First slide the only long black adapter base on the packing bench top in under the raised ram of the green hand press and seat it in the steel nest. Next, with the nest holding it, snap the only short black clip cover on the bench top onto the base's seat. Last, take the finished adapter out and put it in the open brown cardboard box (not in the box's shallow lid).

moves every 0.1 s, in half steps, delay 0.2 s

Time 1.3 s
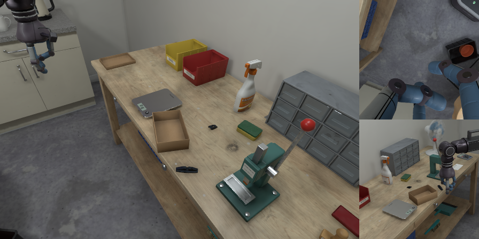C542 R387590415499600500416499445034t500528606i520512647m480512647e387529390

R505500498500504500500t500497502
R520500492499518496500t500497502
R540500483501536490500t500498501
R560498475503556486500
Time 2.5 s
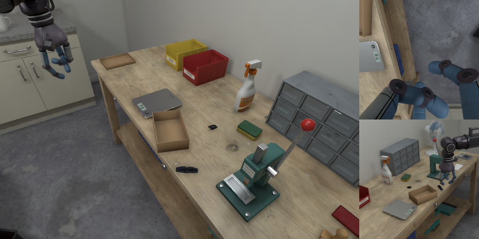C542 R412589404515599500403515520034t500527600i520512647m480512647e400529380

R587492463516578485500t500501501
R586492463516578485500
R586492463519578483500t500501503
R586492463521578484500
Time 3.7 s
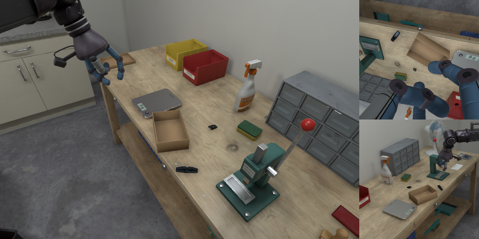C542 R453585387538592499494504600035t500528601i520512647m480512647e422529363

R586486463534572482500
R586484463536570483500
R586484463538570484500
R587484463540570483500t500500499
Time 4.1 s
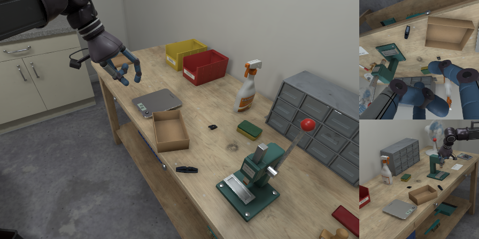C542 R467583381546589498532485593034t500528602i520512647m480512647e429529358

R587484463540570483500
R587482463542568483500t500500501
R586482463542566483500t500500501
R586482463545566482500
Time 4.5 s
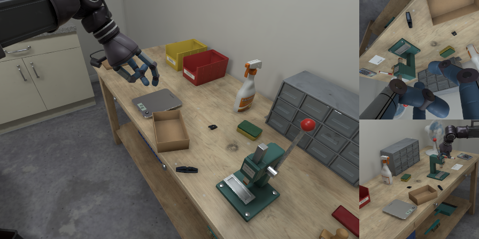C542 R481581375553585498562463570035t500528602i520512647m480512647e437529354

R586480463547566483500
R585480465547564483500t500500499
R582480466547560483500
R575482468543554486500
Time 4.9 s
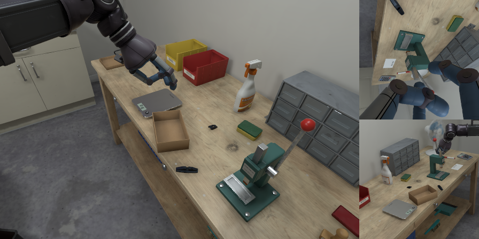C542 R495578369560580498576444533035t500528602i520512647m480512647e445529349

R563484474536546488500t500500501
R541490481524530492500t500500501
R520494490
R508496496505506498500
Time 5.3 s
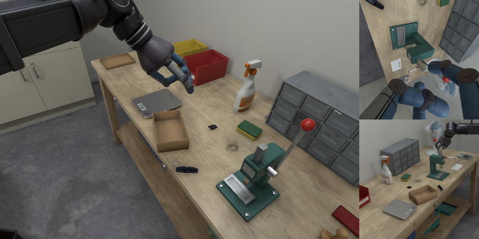C542 R505575364565576497576435500035t500529603i520512647m480512647e451529345

Rt500500499
hold
hold
R500502500
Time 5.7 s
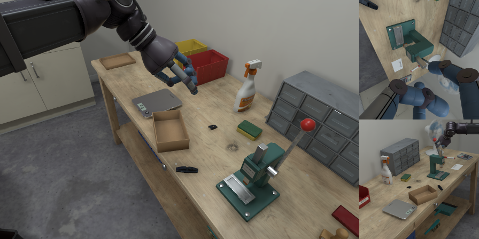C542 R506575364566575497575434497035t500529602i520512647m480512647e452529345

R500508500t500500501e500508500
R500518500e500518500
R500530500e500530500
R500540500t500500499e500540500
R500550500e500548500
R500560500e502556501
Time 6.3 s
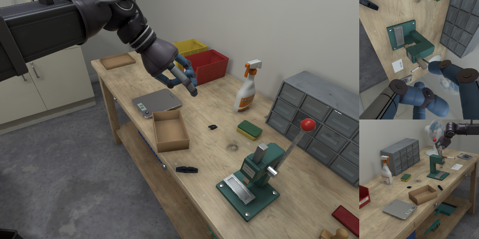C542 R506578364566575497575434497035t500529603i520512647m480512647e452532345

R500570500t500500501e504560499
R500576500e506562500
R500574500e506562500
R500570500e502562501
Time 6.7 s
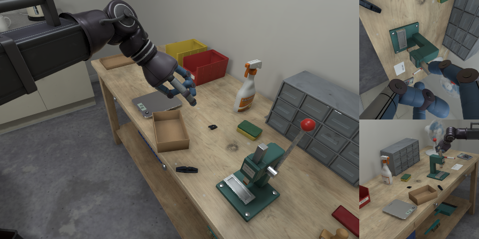C542 R506587364565576497576435497035t500529602i520512647m480512647e452541345

R497570501t500500499e500562500
R497570501e500562500
R499570502e500562500
R500570500e500562500
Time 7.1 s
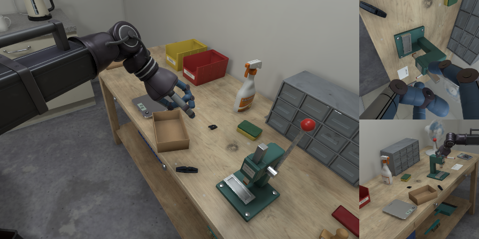C542 R506597364564576497576436497035t500529602i520512647m480512647e453551345

R500568500t500500501e501562498
R500570500e501562498
R500570500e501562498
R500570500t500500499e503562499
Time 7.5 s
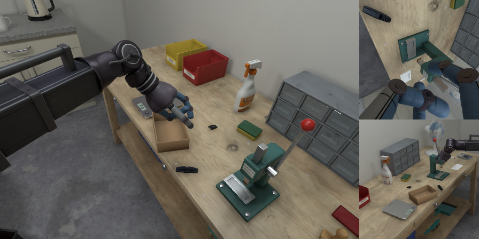C542 R506607364564577497576436497035t500529602i520512647m480512647e453561345

R500570500e501562498
R500570500e501562498
R500568500t500500501e500562500
R500572500e503562499
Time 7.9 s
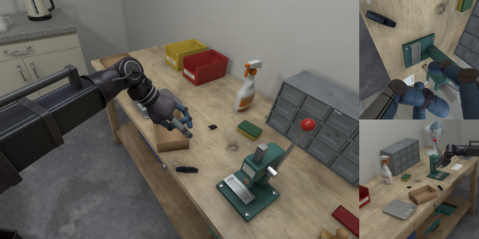C542 R506617364564577497577436497035t500529602i520512647m480512647e453571345

R500570500e500562500
R500570500e503562499
R500570500t500500499e500562500
R500570500e500562500
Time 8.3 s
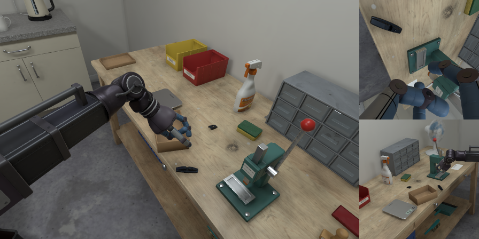C542 R506627364564577497577436497035t500529603i520512647m480512647e453581345

R500570500e500562500
R500568500e500562500
R500570500t500500501e500562500
R500568500e500562500
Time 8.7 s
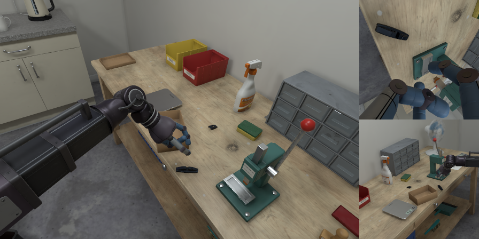C542 R506637364564577497577436497035t500529602i520512647m480512647e453591345

R500562500e496562499
R500554500t500500499e494560500
R498542499e494548500
R498528499e496532499
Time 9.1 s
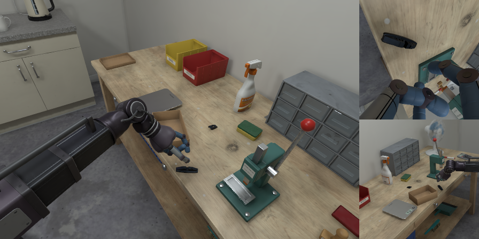C542 R506647364565576497576435497035t500529603i520512647m480512647e452601345

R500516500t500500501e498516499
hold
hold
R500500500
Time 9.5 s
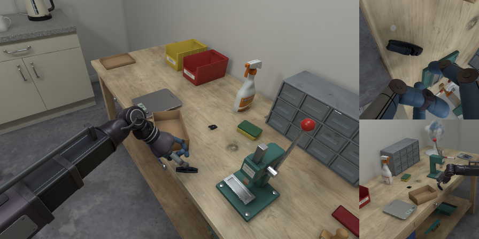C542 R506652364566575497575434497035t500529602i520512647m480512647e452605345

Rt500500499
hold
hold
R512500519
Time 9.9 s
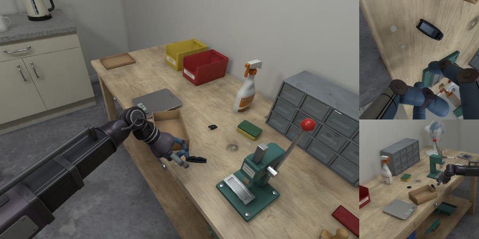C542 R506652364566575497575434497035t500529602i520512647m480512647e452606345

R525500537500502500500
R539502557499504502500
R545502565499506502500
R545502565501506503500
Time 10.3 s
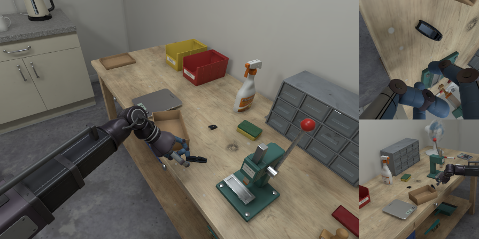C542 R508652367566575497575434496035t500529602i520512647m480512647e455606349

R541502557501506503500
R528500540
hold
hold
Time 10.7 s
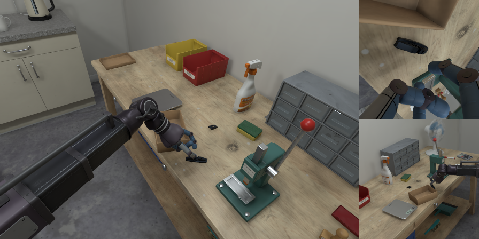C542 R515652376565576495576435494035t500529602i520512647m480512647e462605360

hold
hold
hold
R500504500e500506500
R500514500e500516500
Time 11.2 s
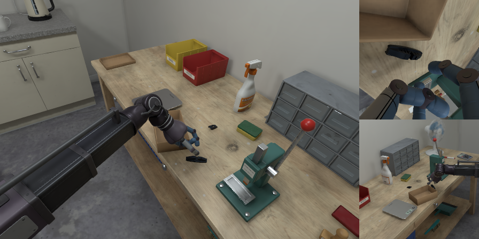C542 R516652378564576494576436493035t500529602i520512647m480512647e463605361

R500526500e500526500
R500528500e500530500
Re500522500
hold
hold
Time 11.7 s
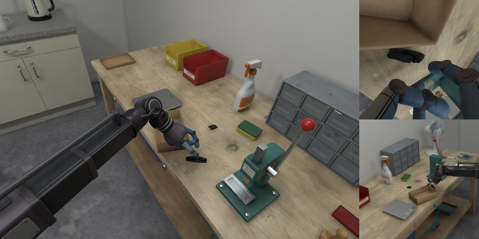C542 R516656378564576495576435493035t500529602i520512647m480512647e463609361

hold
R499516502500500511500
R499530502502502524500
R500538500502502530500
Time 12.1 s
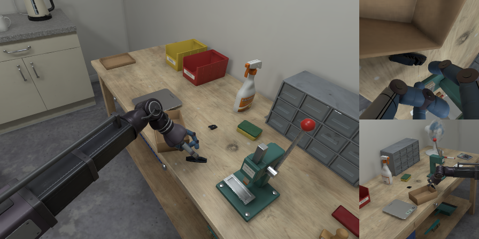C542 R516657378564577495577436493035t500529602i520512647m480512647e463609361

R500536500503502533500
R501530498503500527500
R500524500503500522500
hold
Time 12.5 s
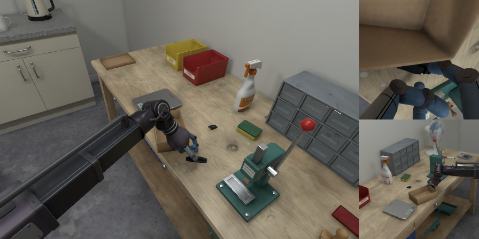C542 R516662378551586495586449492035t500529602i520512647m480512647e470609361

hold
hold
hold
hold
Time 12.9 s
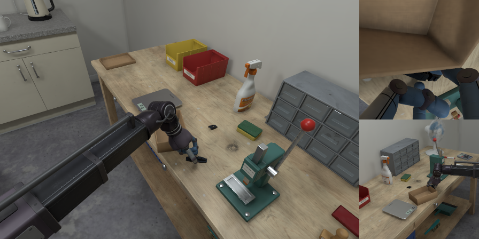C542 R516664378545589496589454491035t500529602i520512647m480512647e473610361

Ri498498501m502498501
hold
Ri498498500m502498500
Ri497499500m503499500
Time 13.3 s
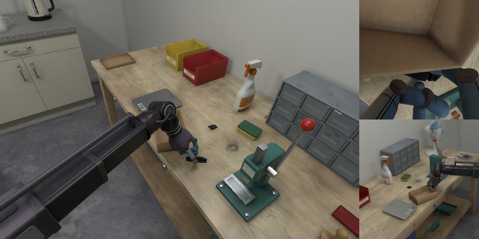C542 R516664378545589496589454491033t500529602i519511648m481511648e473610361

Ri497499500m503499500
hold
Ri497498500m503498500
hold
Ri497498500m503498500
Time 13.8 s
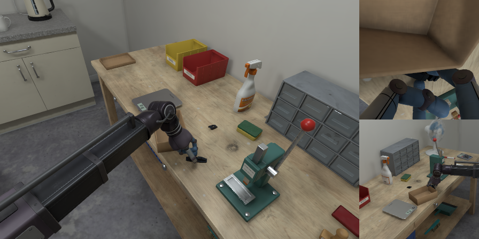C542 R516664378545589496589454491028t500529602i516509648m484509648e473610361

hold
Ri497499500m503499500
Ri497499500m503499500
hold
Ri497499500m503499500
R500496500
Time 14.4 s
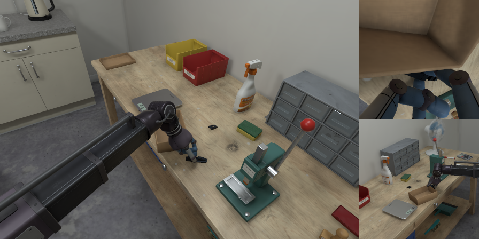C542 R516664378546589496589454491024t500529602i513508649m487508649e473610361

R500484500m503498500e502482501
R500470500e504468501
R502462501e504460501
R500468500e502466501
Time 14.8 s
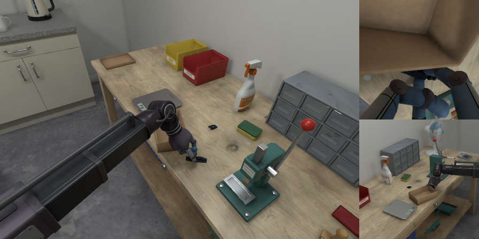C542 R516663378545589496589454491024t500529602i513507649m487507650e473608361

Re502480501
R500492500
hold
hold
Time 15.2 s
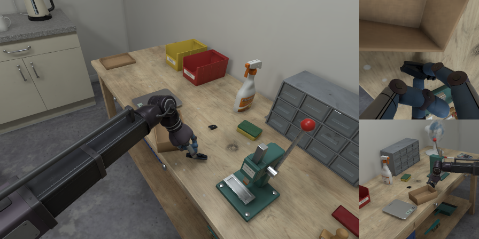C542 R516659378545589496589454491023t500529602i513507649m487506650e473604361

R501498496500502500500
R505494474499516496500
R513490447499530491500
R521484418497548486500
R531480401494560481500
R543476397492568480500
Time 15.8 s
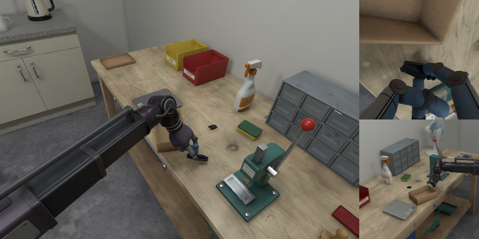C542 R517658374547588492586452484023t500529602i513507649m487506650e473604359

R557474399490570480500
R575472410488572479500
R591472424487570483500
R601480443490562488500
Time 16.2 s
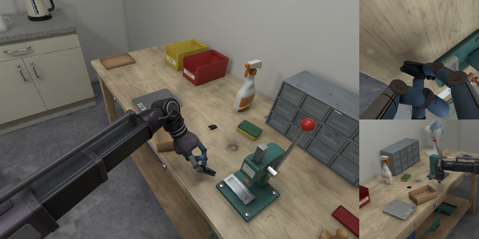C542 R524654357549582471571443458023t500529602i513507649m487506650e479604356

R605490461494552494500
R597502478500538500500
R584510492506526506500
R565516502510514508500
